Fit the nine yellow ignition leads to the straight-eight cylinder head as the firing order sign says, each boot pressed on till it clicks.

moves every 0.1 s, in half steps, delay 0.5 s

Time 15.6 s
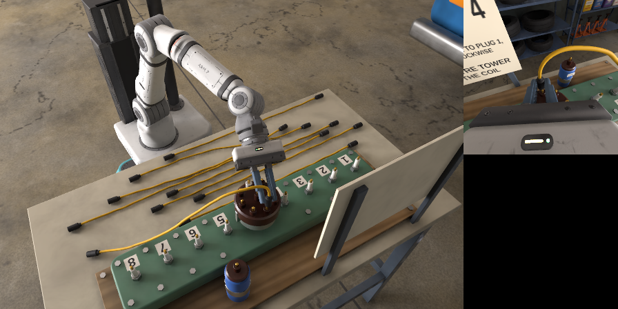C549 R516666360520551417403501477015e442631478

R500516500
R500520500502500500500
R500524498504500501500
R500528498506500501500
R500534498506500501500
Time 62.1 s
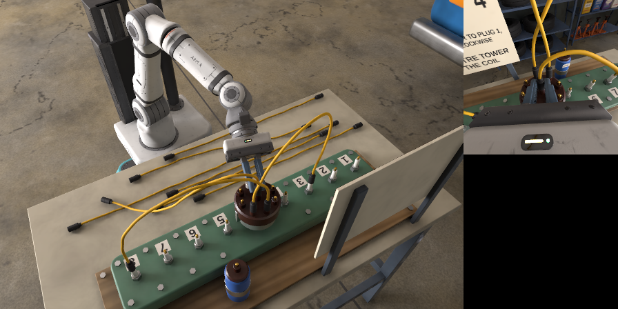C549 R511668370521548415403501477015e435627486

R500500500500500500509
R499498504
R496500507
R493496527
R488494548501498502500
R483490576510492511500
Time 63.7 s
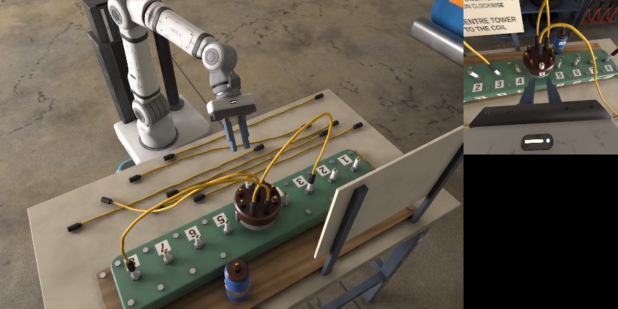C549 R497663402521570431409488461024e416623507

R388496511527484523500
R386506502527484523500
R387514496525484525500
R389524488525484525500
R393532481525484525500
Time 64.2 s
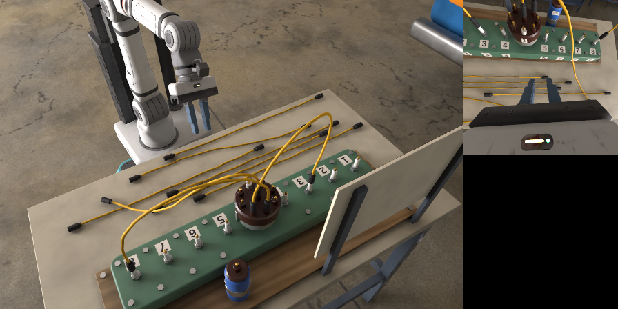C549 R471659412514587452419482444024e410623516

R400544472527484523500
R407552466527484523500
R413560459525484525500
R418564458525484525500
R422568458525484523500
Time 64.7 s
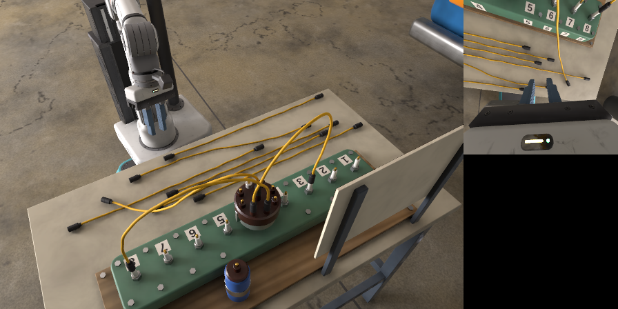C549 R442662412501597474433481428024e414623513

R426572458523484522500
R435576465523484522500
R443580471521484522500
R457580481520486519500
R473574491518488517500
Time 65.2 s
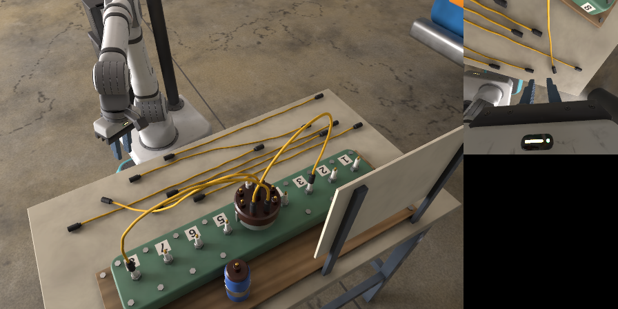C549 R419677403483598496449488415024e417624495

R484562496511492513500
R490550498506494508500
R494528500
hold
hold
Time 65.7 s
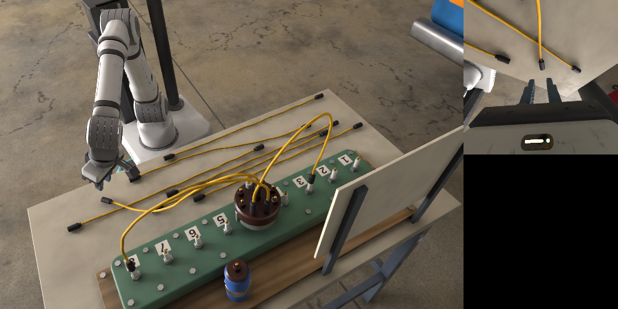C549 R404698395465593512463498407024e417627478

hold
R500510498500500502500
R502524499501498502500
R502534499
R500534500500500500500
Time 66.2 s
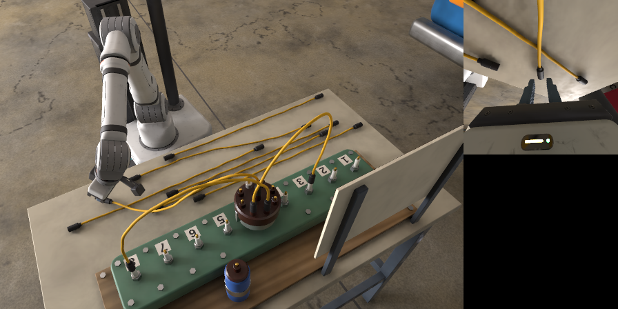C549 R402707395460590515466500406024e418628475

R500522500
R500508500
hold
hold
R500500502500500500476
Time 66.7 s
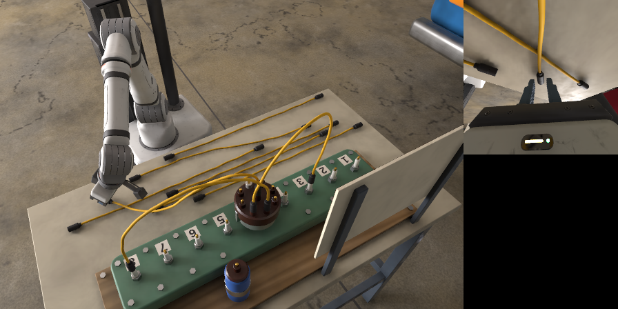C549 R403712395459590515467501406024e418629473

hold
hold
hold
hold
hold
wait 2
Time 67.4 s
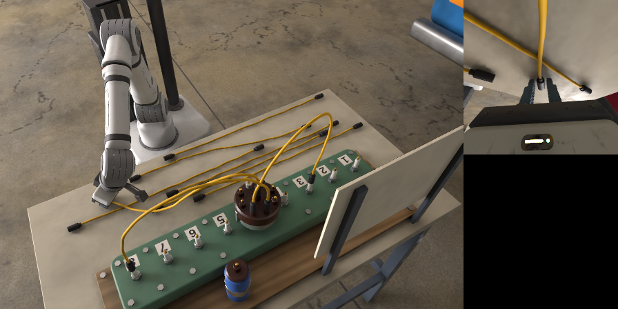C549 R403714395459590515466500406017e418629473

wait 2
R503472497497502497500
R510444492492504492500
R530430481486508482500
R552434466481512477500
R570442454478514474500
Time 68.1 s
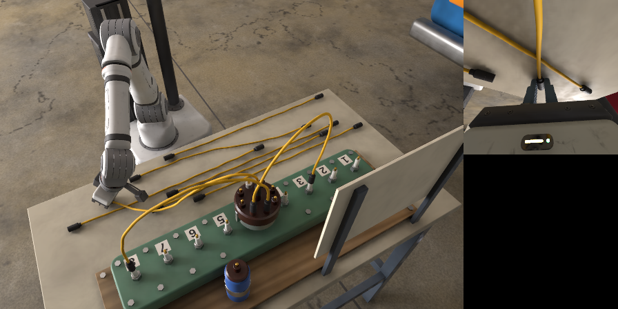C549 R403714395459590515466500406014e418629473

R579450448476514471500
R582460445474514471500
R582464445474514471500
R582466445476514471500
R585468443476514471500
